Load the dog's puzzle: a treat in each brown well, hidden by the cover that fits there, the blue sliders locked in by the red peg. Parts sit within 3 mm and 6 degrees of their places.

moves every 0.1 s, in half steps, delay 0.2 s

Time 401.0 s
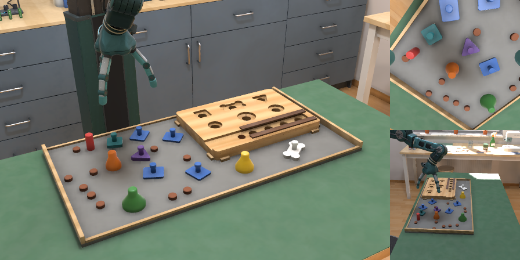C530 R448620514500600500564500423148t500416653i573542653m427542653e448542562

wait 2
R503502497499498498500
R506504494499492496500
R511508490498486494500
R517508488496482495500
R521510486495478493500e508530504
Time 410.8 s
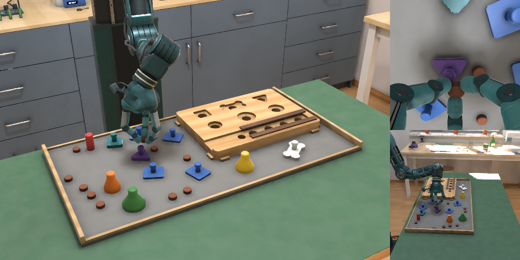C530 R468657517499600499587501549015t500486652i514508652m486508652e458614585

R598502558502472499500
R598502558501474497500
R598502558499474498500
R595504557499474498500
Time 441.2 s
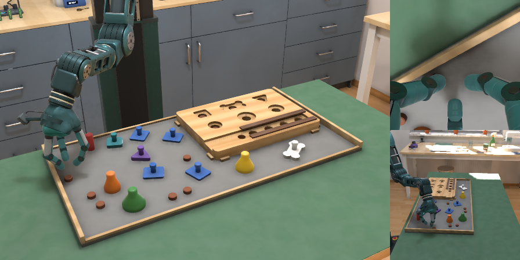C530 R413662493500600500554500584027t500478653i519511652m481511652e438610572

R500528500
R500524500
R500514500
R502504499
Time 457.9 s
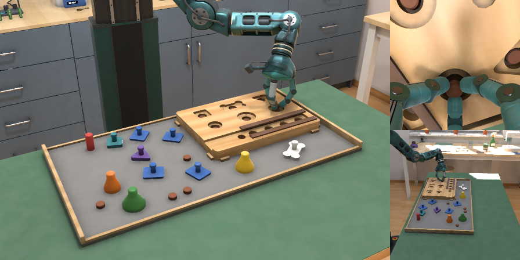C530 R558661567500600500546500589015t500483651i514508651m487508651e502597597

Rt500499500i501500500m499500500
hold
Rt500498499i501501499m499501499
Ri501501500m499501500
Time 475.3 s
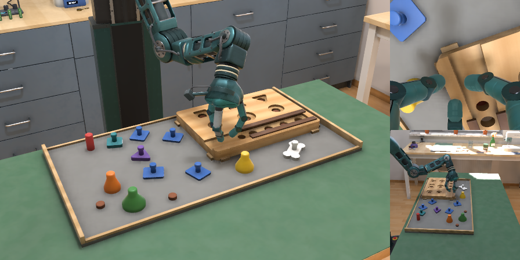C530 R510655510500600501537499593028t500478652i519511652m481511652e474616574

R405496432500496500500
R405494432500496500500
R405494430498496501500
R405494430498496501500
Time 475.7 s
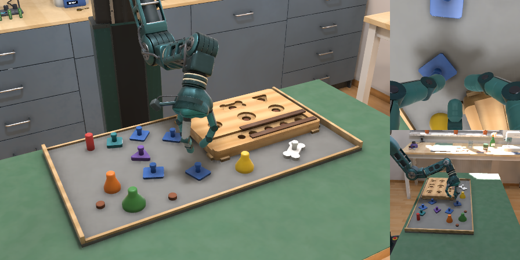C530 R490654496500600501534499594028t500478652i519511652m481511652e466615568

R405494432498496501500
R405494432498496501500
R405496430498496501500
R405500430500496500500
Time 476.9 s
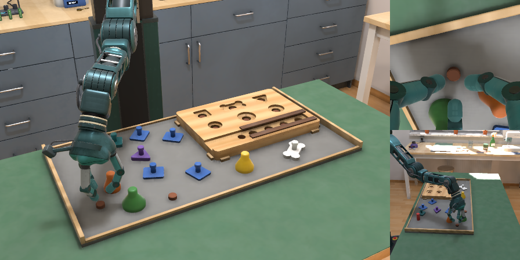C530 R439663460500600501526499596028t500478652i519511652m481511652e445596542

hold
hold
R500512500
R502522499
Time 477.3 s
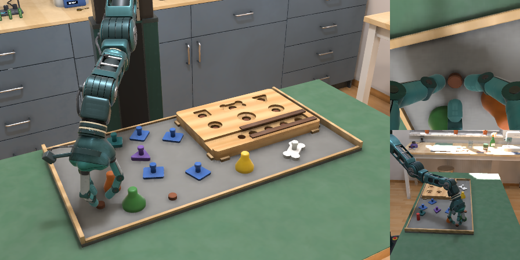C530 R439664460500600500526500596028t500478652i519511652m481511652e446596542

R502526499
R502522499
hold
hold
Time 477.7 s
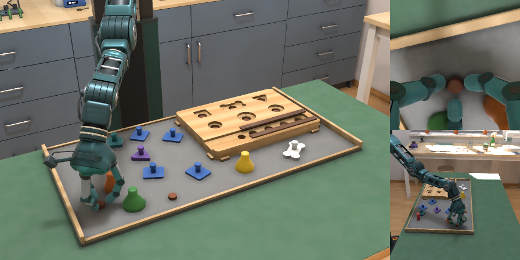C530 R440668459500600500526500596028t500478652i519511652m481511652e446594540

R500500500
hold
hold
Rt500502500i499499500m502499500
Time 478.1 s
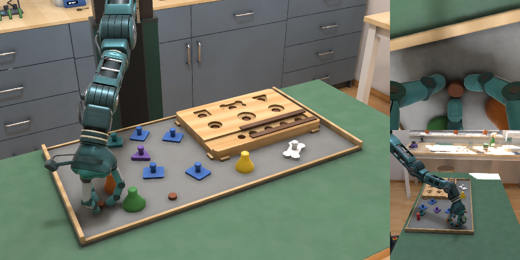C530 R440669460500600500526500596028t500478652i519511652m481511652e446594540

Rt500505500i497498500m503498500
hold
Rt500505500i497498500m504498500
Rt500505500i497498500m504498500
Rt500505500
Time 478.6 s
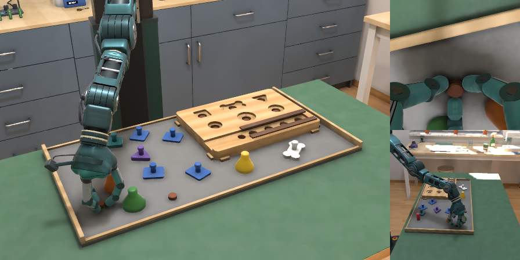C530 R440669460500600500526500596020t500483652i516509652m484509652e446594540

Rt500502499i497499499m503498499
Rt500506496i492496495m508495495
Rt500510494i487493492m513493492
Rm513493492
R500496500i488493494m512493493
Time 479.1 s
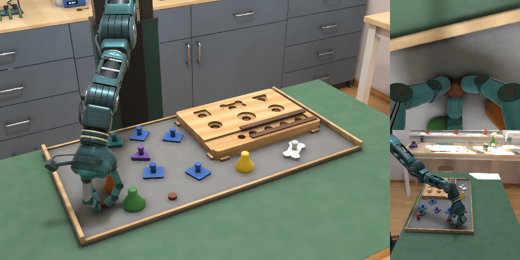C530 R440669460500600500526500596016t500485652i514508651m486508652e446594540

R502480499
R506462504500498500500
R521442516
R541432530
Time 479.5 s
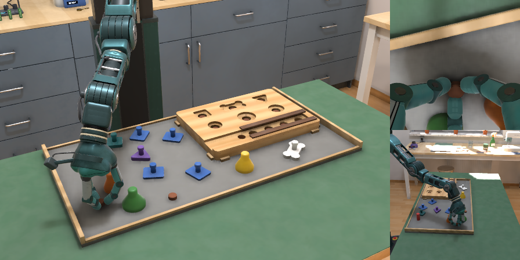C530 R440666460500600500526500597015t500485652i514508651m486508651e446596542

R564438547
R579456559
R585474565502498499500
R588484566
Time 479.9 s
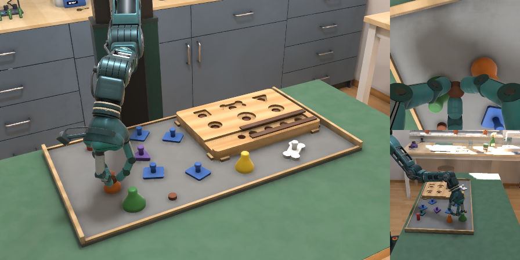C530 R451654468500600499525501597015t500485652i514508651m486508651e451606551

R590494567
R590500567
R592504567
R589506566
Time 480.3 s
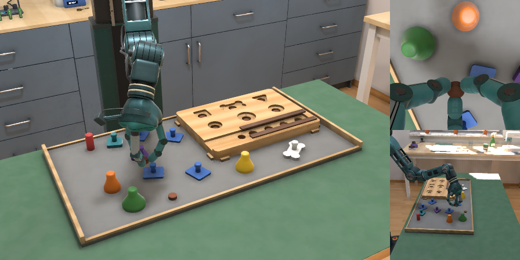C530 R470652482500600499525501597015t500485652i514508651m486508651e459613561

R589508566502498499500
R589508566
R589508566500498500500
R588508568
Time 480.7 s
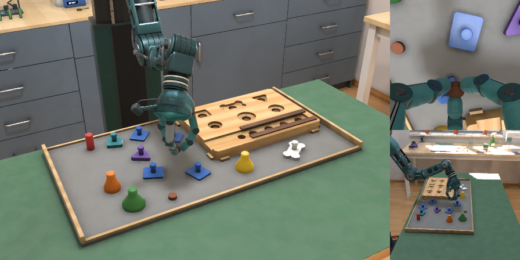C530 R491653497500600500524500597015t500485652i514508651m486508651e466616569

R588508566
R588508566
R589508566502498499500
R589508566
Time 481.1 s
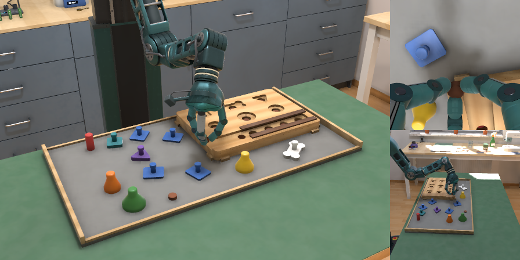C530 R507655509500600499523501597015t500485652i514508651m486508651e472618576

R589508566
R588508566
R582510564
R573512555500498500500
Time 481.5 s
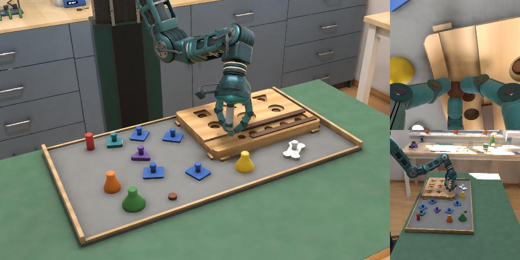C530 R525656523500600500523500597015t500485652i514508651m486508651e480617581

R552518539
R532520523
R512514510
hold
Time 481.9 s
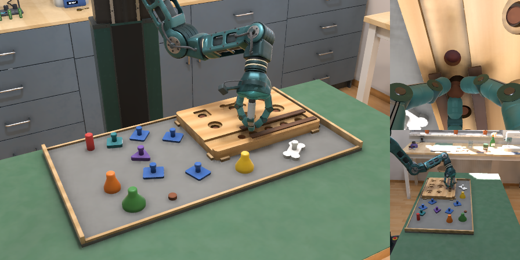C530 R537660532499600499522501598015t500485652i514508651m486508651e486615584

hold
hold
R499500498
hold
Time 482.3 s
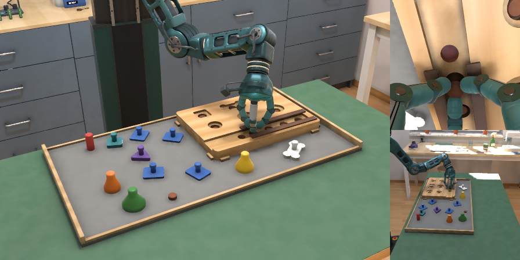C530 R537660532500600500522500598015t500485652i514508651m486508651e486615584

R497500499
hold
hold
hold
Rt500507497i491495496m509495496
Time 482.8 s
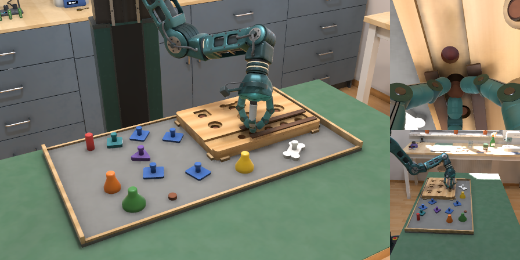C530 R537660532500600500522500598015t500485652i514508651m486508651e486615584

Rt500502499i497498499m503498499
Rt500499500i501500500m499500500
Rt500499500
Rt500498500i501501500m499501500
Rt500498500i502501500m498501500
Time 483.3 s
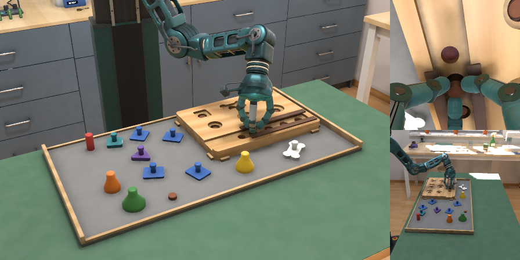C530 R537660532500600500522500598019t500484652i516509652m484509652e486615584

Rt500497500
Ri502501499m498501499
Rm500500499
Ri500500499
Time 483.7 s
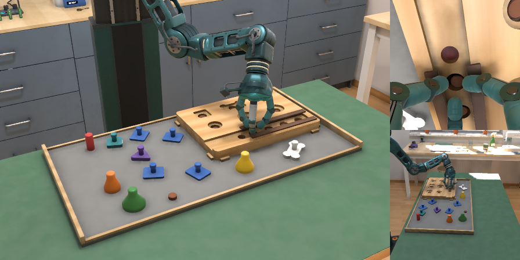C530 R537660532500600500522500598023t500481652i517510652m483510652e486615584

R499498498i499500500
R492490488
R480482473t500499500i500500501m500500501
R460484453t500498500i501501501m499501501
R441492432500498500500
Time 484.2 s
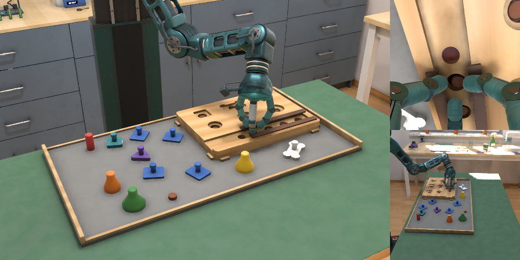C530 R536659530500600500522501598023t500480652i517510651m483510651e485615583

R430500419i501501501
R427502414500498500500
R427502414t500499500m499501500
R427502414500498500500
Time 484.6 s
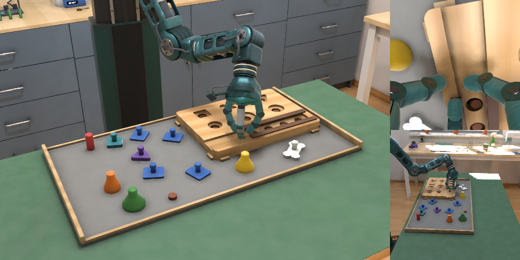C530 R524658516500600500521500598026t500479652i518511652m482511652e480615577

R428502413
R428502413
R428502413497498499500
R427502414
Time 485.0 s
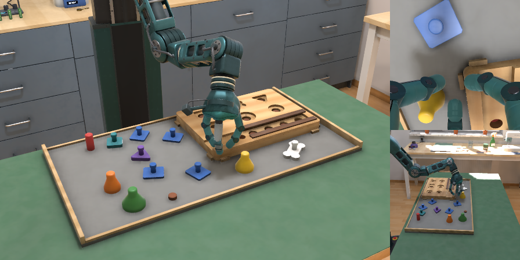C530 R509658498500600501520499598028t500478652i519511652m481511652e474612567

R427502414498498501500
R429504415
R432510418
R440516428
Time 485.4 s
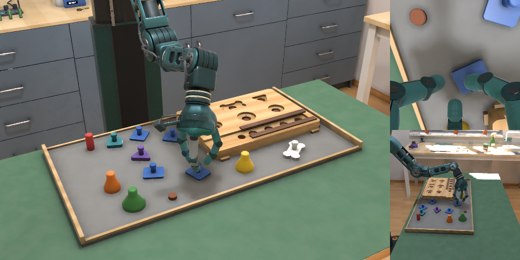C530 R493659480500600500518500598028t500478652i519511653m481511652e469607556

R456522450500498500500
R475526471
R490518489
hold
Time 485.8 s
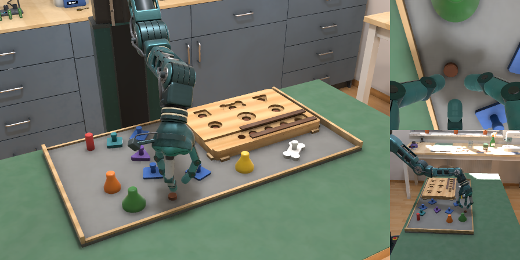C530 R482663468500600501518499598028t500478652i519511653m481511652e466599547

hold
hold
R502512499
R502524499
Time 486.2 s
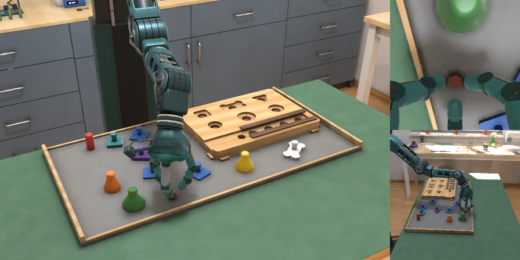C530 R482664467500600500518500598028t500478652i519511653m481511652e466599547

R500526500
R500522500
R500512500497500499500
hold
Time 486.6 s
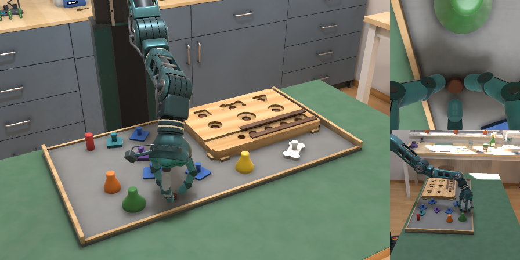C530 R482668467500600501517499598028t500478652i519511653m481511652e466597546

hold
Ri501500500
Rt500502500i498499500m502499500
Rt500504500i496498500m504498500
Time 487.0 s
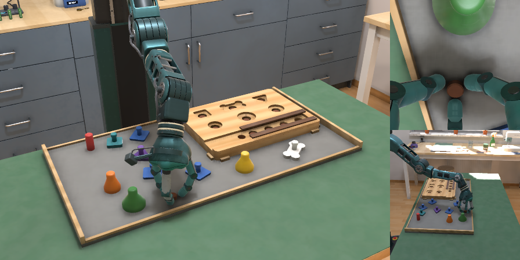C530 R482669467500600500518500598027t500478652i519511652m481511652e466598546

hold
Rt500504500i496498500m504498500
Rt500504500i496497500m504498500
Rt500504500i496497500m504498500
Rt500502499i496498498m503498498
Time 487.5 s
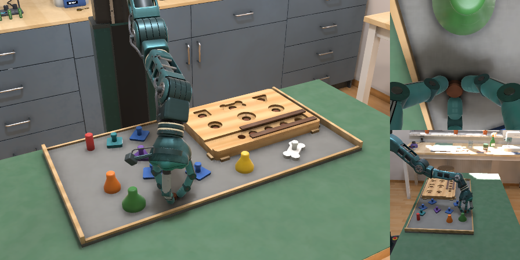C530 R482669467500600500518500598018t500483653i515509653m485509653e466598546

Rt500506497i491495495m509495495
Rt500510495i486492492m513492492
hold
R500498500
R503482503500498500500
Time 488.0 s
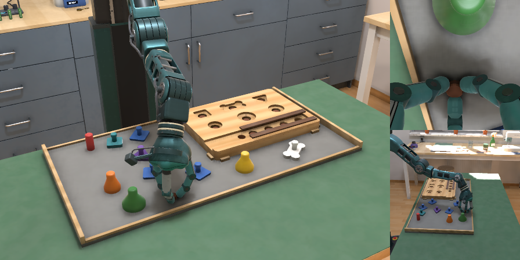C530 R482669467500600500518500598016t500484652i513508652m486508652e466598546

R510464509
R528450526500494500500
R549448546500492500500
R567456563501490502500
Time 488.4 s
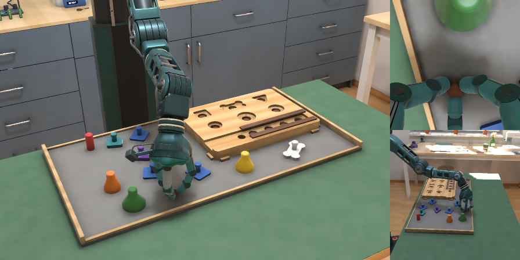C530 R484663469500600499516501599015t500484652i513508652m486508652e466602550

R576468570503490501500
R582478575502490499500
R580486575502492499500
R580490575502492499500
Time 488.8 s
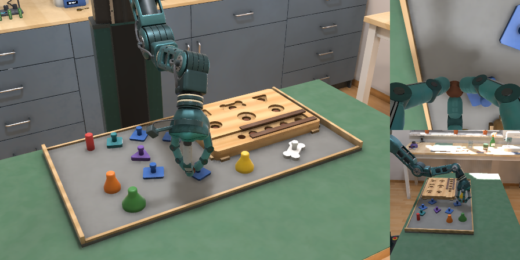C530 R497656481500600499509501600015t500484652i513508652m486508652e472608559

R582494575503490501500
R582498575501490502500
R582500575500490500500
R582500575502490499500
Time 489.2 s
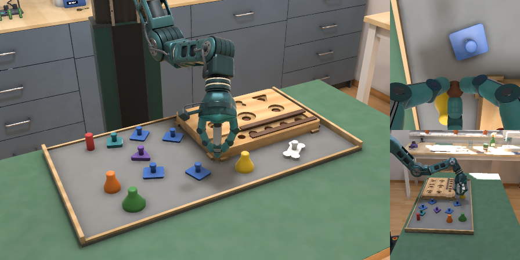C530 R514654496500600500503500600015t500484652i513508652m486508652e478611568

R580502575502490499500
R580504575500490500500
R581506577500490500500
R583504577502490499500
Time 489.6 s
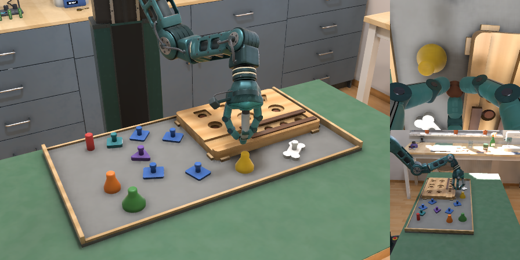C530 R531654512500600499496501600015t500484652i513508652m486508652e484612575

R582504575502490499500
R582506575502492499500
R580506575500492500500
R580504575499490498500
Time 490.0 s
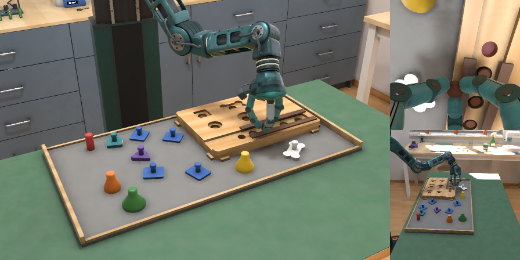C530 R548656527500600500489500599015t500484652i513508652m486508652e493610581

R580504573499490498500
R576508568502490499500
R567510561502492499500
R548516544500494500500
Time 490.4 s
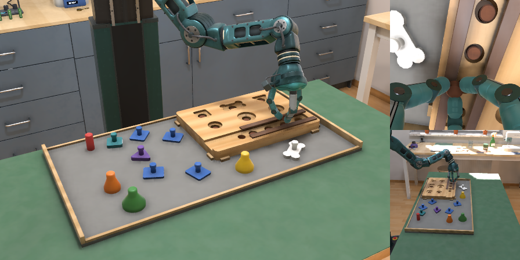C530 R564657543500600500482500598015t500484652i513508652m486508652e502605587

R528520526499496498500
R512514510
hold
hold
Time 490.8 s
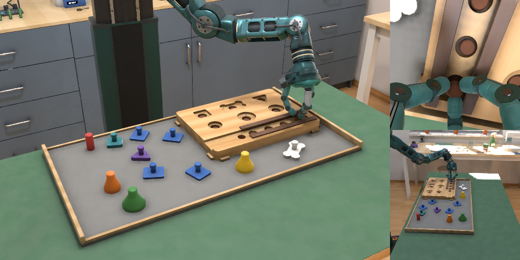C530 R573660551500600500479500598015t500484652i513508652m486508652e507601589

hold
R498500501
hold
hold
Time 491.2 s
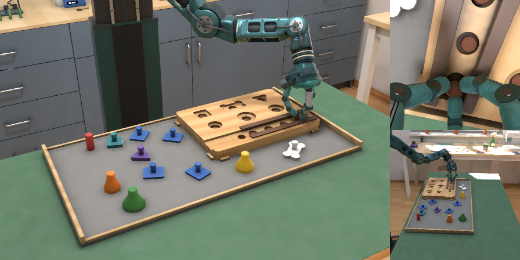C530 R573660551501600500478500598015t500484652i513508652m486508652e507601589

hold
Rt500505498i494496497m506496497
Rt500499500i499500500m501500500
Ri501500500m499500500
Rt500498500i501501500m499501500
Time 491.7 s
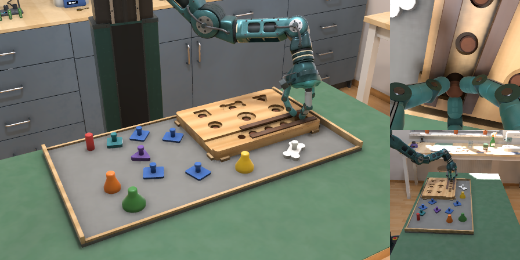C530 R573660551501600500478500598017t500483652i514508653m485509652e506601589

Rt500498500i502501500m498501500
Rt500497500
Rt500495500i505503499m496502499
Rt500494501i504502500m497502500
